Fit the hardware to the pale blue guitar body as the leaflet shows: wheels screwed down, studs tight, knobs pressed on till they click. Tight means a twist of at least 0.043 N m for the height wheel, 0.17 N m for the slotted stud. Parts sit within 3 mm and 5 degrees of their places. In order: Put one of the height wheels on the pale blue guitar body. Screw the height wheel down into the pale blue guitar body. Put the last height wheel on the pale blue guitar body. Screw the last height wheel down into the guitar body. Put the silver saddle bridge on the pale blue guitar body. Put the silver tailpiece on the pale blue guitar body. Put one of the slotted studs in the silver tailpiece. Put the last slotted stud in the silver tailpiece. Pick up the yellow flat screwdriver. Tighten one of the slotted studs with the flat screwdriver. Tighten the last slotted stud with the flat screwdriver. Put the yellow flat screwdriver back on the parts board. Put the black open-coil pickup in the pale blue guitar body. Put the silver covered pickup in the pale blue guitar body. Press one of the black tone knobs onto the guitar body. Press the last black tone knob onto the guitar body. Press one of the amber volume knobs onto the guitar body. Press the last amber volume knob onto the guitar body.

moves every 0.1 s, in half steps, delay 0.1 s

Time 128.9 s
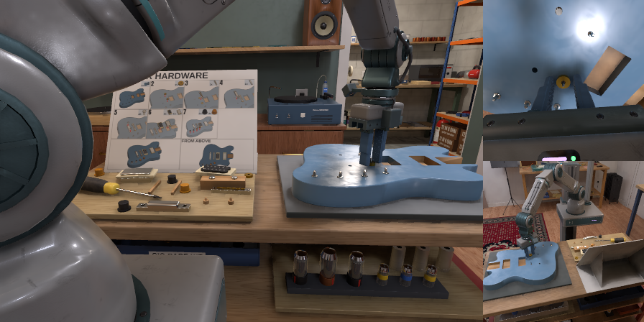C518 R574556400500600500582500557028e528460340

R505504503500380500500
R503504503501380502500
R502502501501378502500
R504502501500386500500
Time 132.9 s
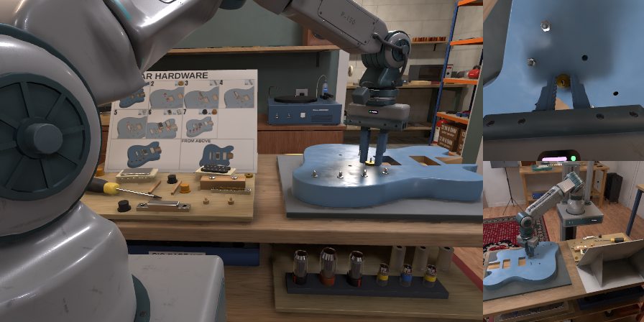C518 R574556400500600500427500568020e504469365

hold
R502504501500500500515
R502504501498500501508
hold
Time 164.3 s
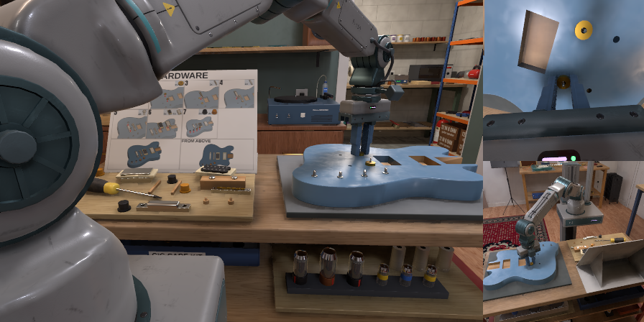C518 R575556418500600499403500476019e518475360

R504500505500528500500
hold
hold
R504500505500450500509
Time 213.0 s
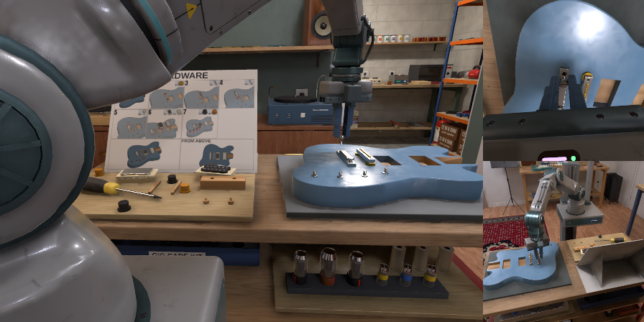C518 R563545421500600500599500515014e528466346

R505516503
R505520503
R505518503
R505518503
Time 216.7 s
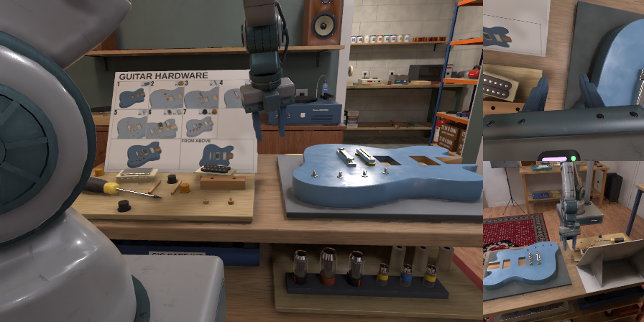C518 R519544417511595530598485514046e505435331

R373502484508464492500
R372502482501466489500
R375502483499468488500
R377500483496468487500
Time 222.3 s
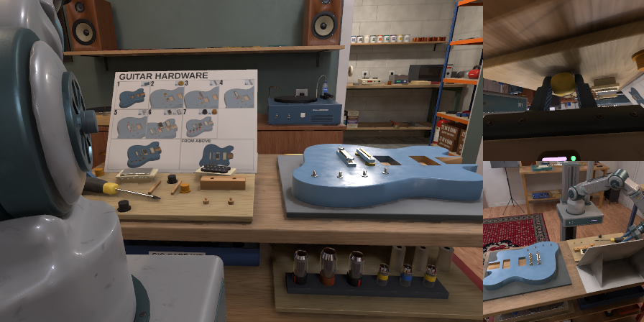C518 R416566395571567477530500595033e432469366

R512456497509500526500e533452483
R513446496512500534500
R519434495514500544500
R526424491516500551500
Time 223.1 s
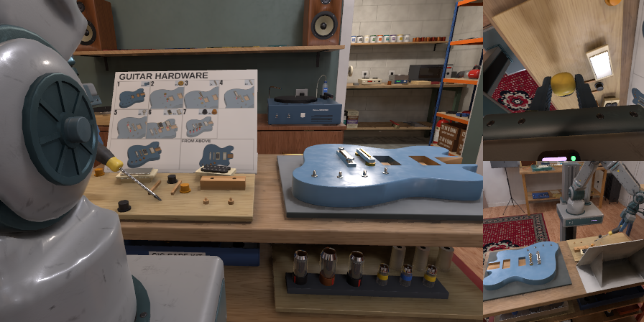C518 R424541393523597494530499595033e464433342

R566442477516500556500e539450387
R568452477515500554500e510462395
R567462479513500548500e500474419
R565470482512500542500
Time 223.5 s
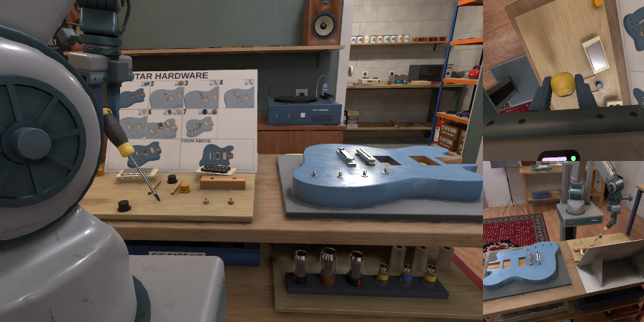C518 R436528388482598506530500595033e476421315

R560482483510500537500
R548490485510498528500
R530502489504498515500
R513510496
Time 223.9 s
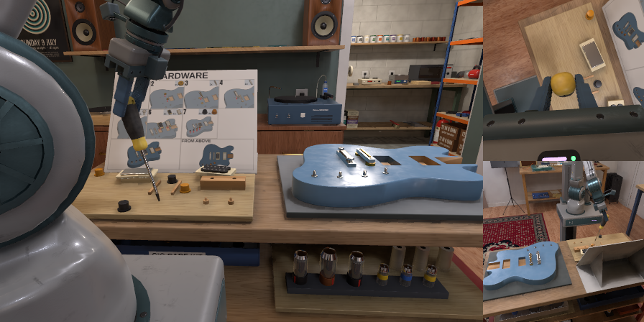C518 R448523385457589514531499595033e477419306

hold
R503512497499500498500
R503512497
hold
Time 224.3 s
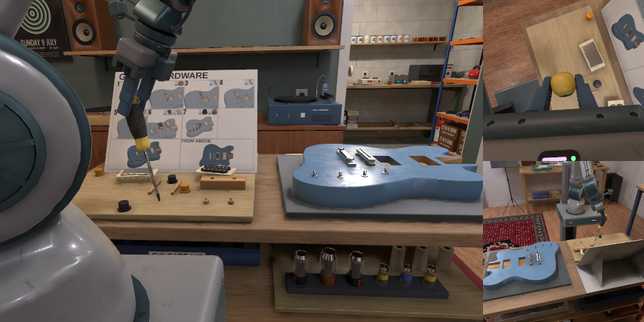C518 R449523385455588515530499595033e478419305

R504512499
R509510495496498493500
R517510493494500485500
R523510492491500475500
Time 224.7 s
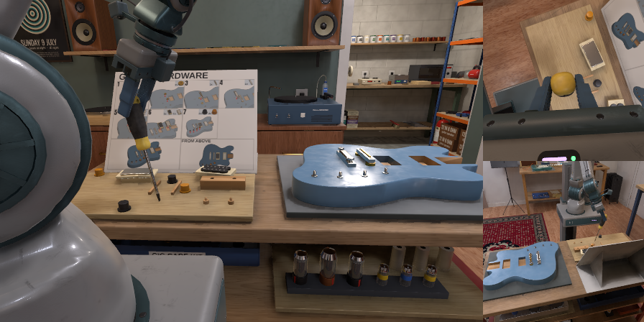C518 R450523384456588515530499595033e478419305

R530510489489500468500
R530510489488500464500
R527510492488500464500
R523510494488500464500
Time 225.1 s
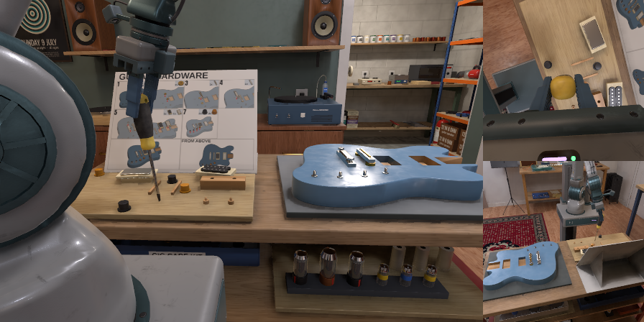C518 R455524383474596508530500595032e475418305

R519508495488500466508
R513508496491500474500
R510506497495500483500
R506506498497500490500
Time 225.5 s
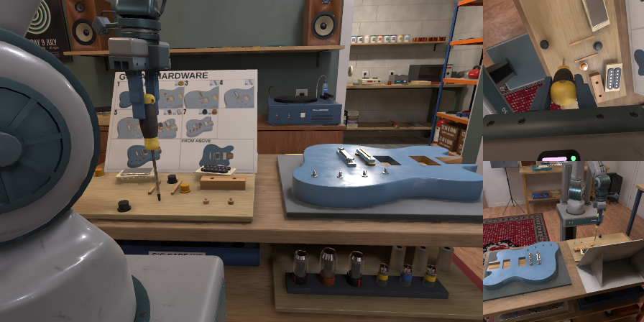C518 R458525382496600501531500595032e474419307

R504506501
hold
hold
hold
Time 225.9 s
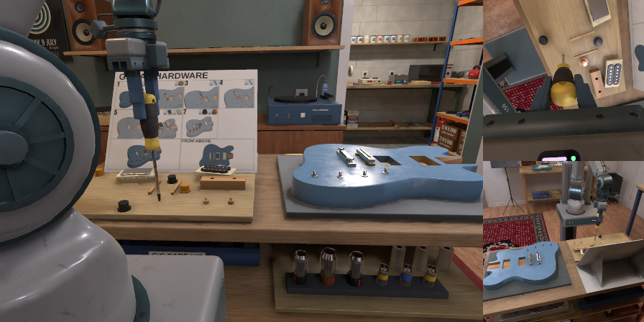C518 R458525382500600500531500595032e474419308

hold
R504504499500498500490
R504502499
R502486499
R502464501500502500500
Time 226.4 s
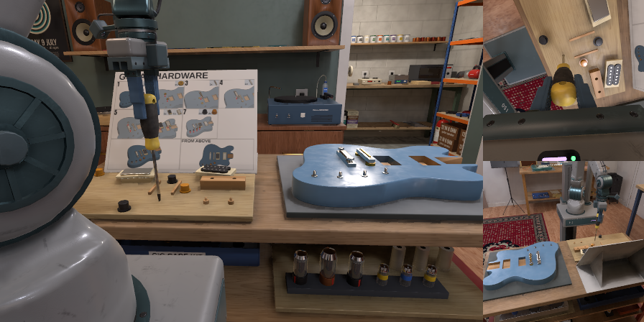C518 R458525382500600500530500595031e474419307

R506442500500510500500
R517432501500518500500
R541432507498524501500
R570440512498532501500
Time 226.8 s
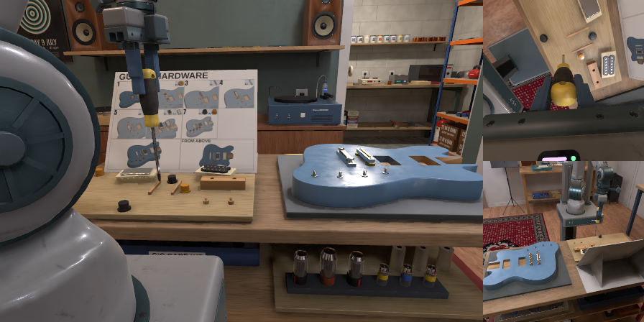C518 R460512382500600501538499592031e470418302

R598458516500536500500
R614476520500538500500
R622490522500540500500
R625498523500542500500
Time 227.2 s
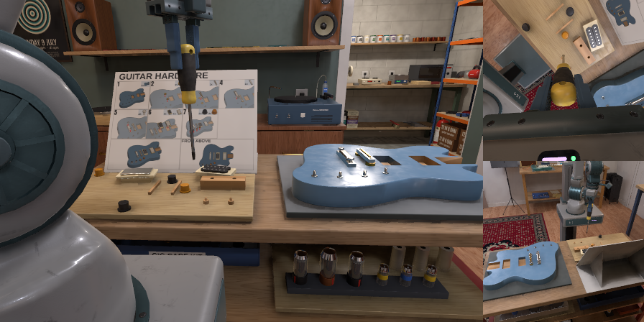C518 R480503386500600500561500579031e472418302

R624502521500542500500
R622504522500540500500
R625504523500540500500
R625504523500540500500e544516529
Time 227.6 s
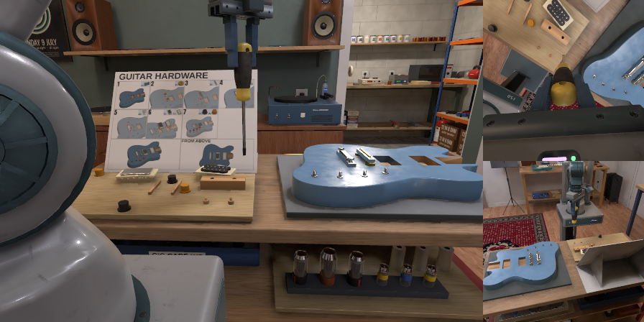C518 R506504391500600500582500557031e483420309

R624504521499540498500e545520529
R622504522499540498500
R616504522500540500500
R610504521500536500500
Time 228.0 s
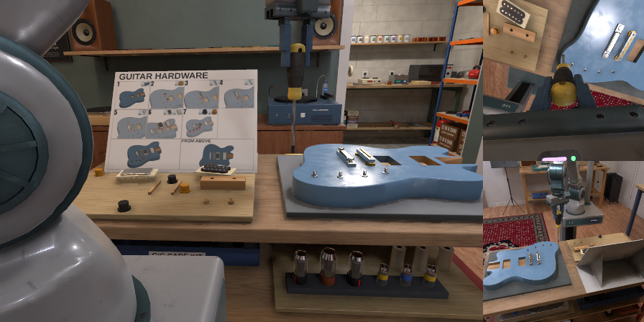C518 R532504395500600499595500530031e497426318

R601504520500532500500
R592504516499530498500
R579502515501526498500
R568502514502522499500
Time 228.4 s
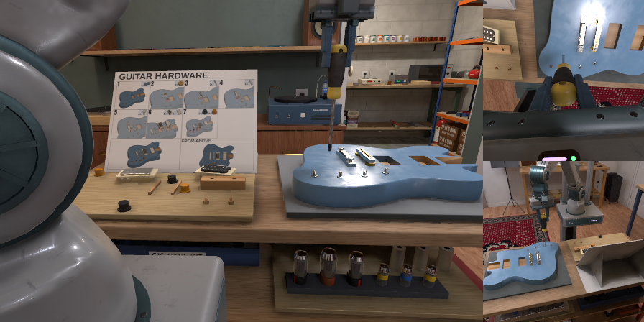C518 R552504399500600499600500507031e508435326

R557502511500518500500
R546502510500514500500
R527502507500508500500
hold
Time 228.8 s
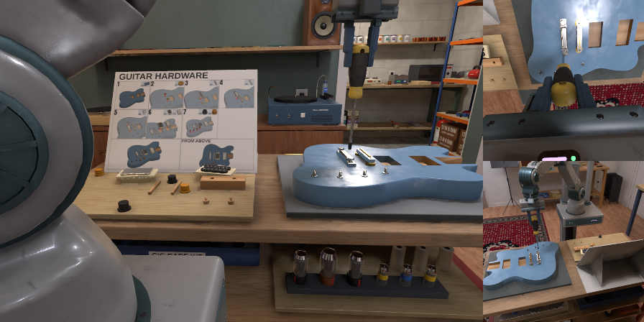C518 R562504401500600500600500495031e515441330

hold
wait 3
R505500503
hold
R503502503
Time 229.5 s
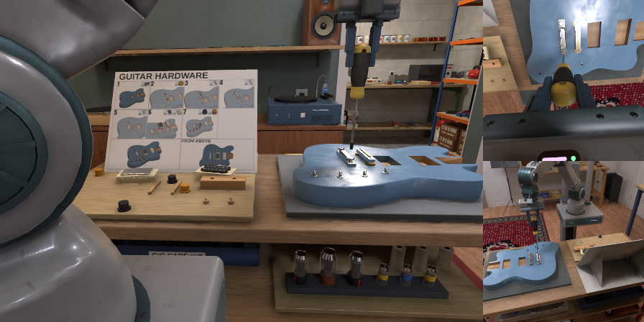C518 R563504401500600500600500494031e516442331

R503502503
hold
R505504503
R505516503
R503528503499500498500
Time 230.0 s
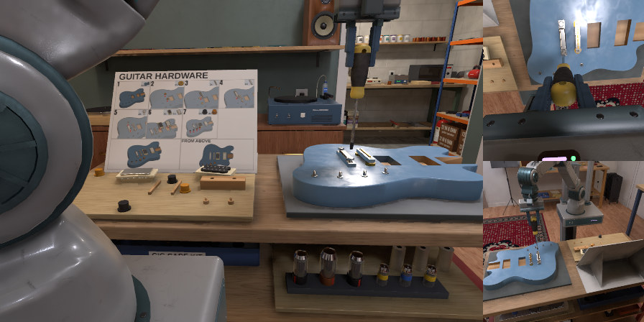C518 R563505401500600500600500494031e516442331

R503526503
R503516503
hold
R504506501
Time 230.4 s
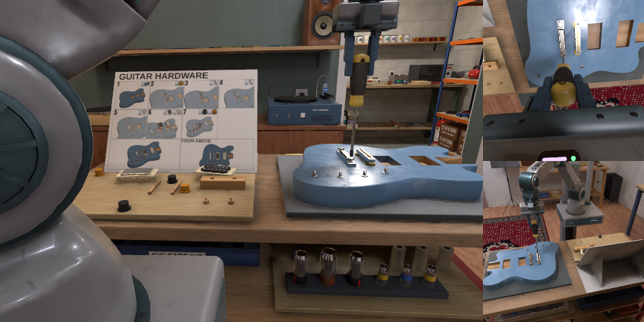C518 R563509402501600499600499494031e516442332

hold
R503506503
hold
hold
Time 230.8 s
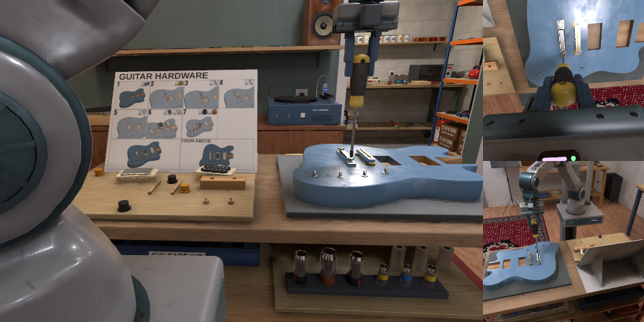C518 R563509402501600500600499494031e516442332

R504502501
R504500501
R502498499
R499496498
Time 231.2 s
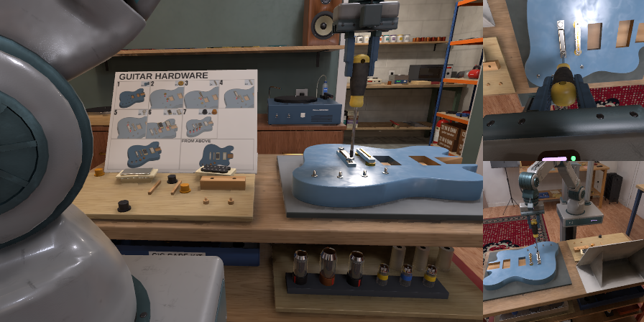C518 R563509402501600500600499494031e516442331

hold
hold
hold
R504502501
R504504501
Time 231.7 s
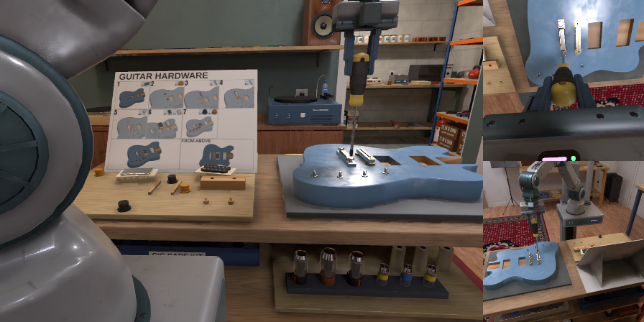C518 R562508401501600499600499494031e515442331

R504508501
R502510501
R502508501
hold
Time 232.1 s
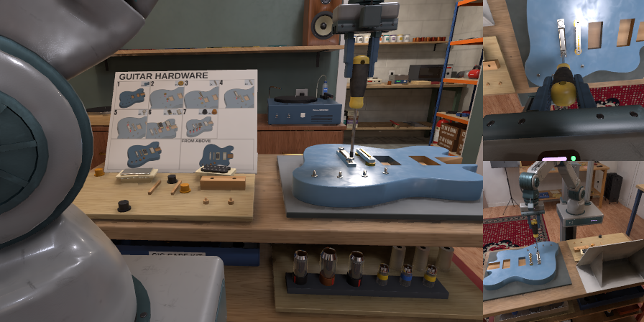C518 R562510401501600500600499494031e516442331

hold
R504504501501544502500
R506504500500590500500
R506504500500610500500
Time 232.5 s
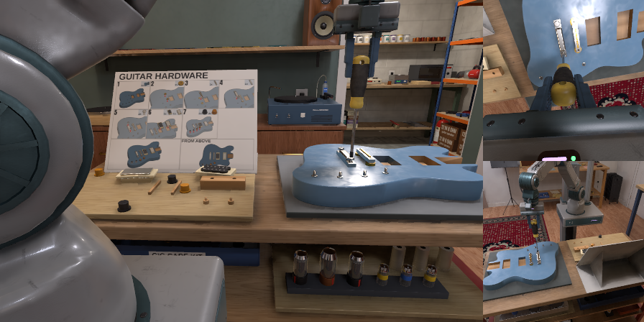C518 R563510401501600500596499474031e515442331

R506504498500612500500
R505504496500612500500
R505504496500612500500
R505504496500612500500e463478500
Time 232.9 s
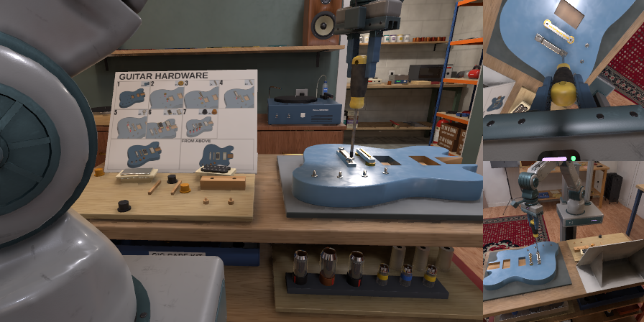C518 R563510400501600500547499412031e511441334

R503504497501612502500
R503504497501610502500
R499504498498610501500
R498504499498612501500
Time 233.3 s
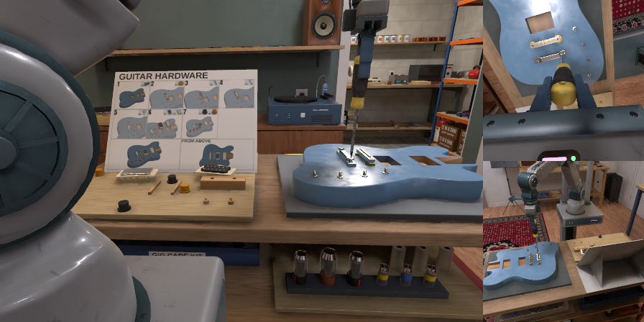C518 R563510399501600500469500405031e509441336

R498504499500612500500
R499504498501612502500
R498504501499610502500
R499504502499610502500
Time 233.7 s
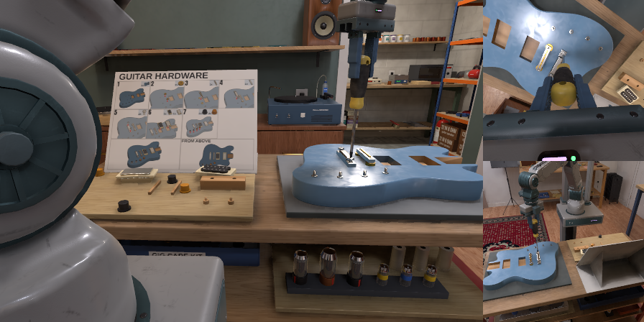C518 R562510398501600500414501449031e505440339

R497504503501604502500
R499500502501562502500
R501496502499516502500
R502494501499482502500
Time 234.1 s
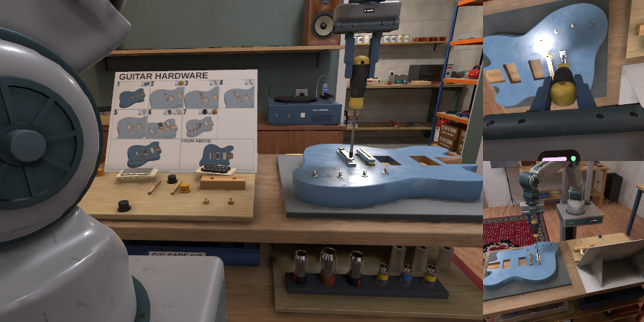C518 R562510398501600500401501513031e501441341

R504492501501460502500
R508496500500426500500
R509500502500398500500
R509502504501384502500
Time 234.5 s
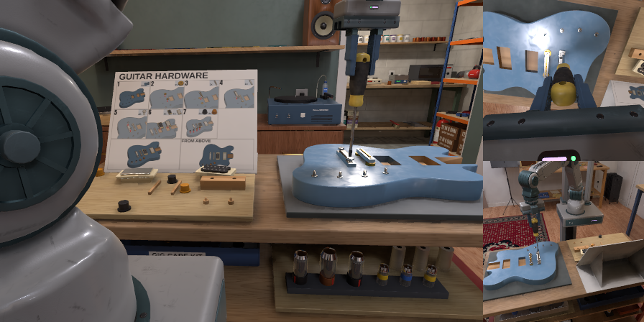C518 R562508398500600499403500474031e503441340

R509502504501380502500
R507502504500380500500e492478473
R506502507500382500500
R506500507501382502500
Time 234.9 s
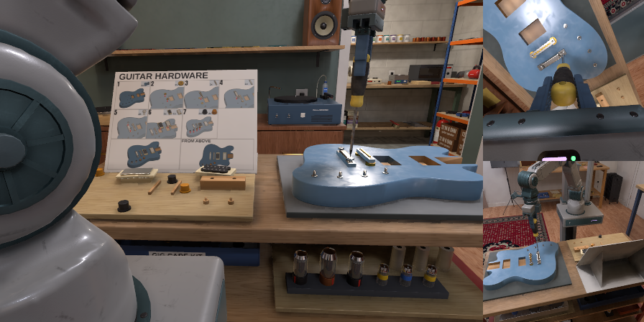C518 R563509399500600499457500409031e507441337

R506502507501380502500
R504502507500380500500
R502500508500380500500
R502502508500380500500
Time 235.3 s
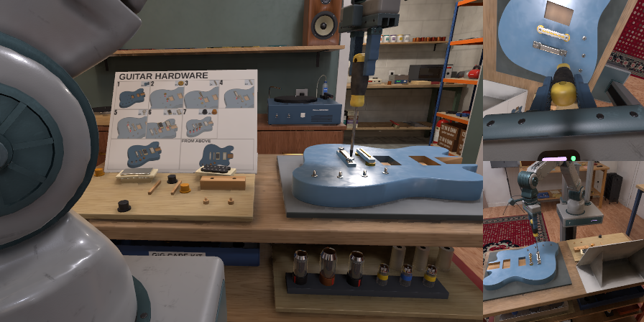C518 R563509400501600500542499409031e511441335

R502502506501380502500
R499502504499380502500
R499502504500390500500
R501504504500430500500
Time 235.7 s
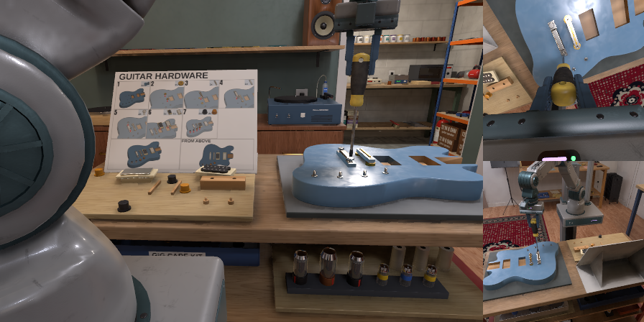C518 R563508401500600499596500473031e514442332

R502502501500472500500
hold
hold
R502506501
